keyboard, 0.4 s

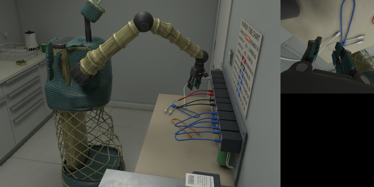R 379 689 1649, -12 98 17, -90 -4 -42, 44. Base. Camera 1688, 0 41 91, 100 0 0

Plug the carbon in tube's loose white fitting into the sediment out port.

> a36 f46 s25 i5 e24 j2
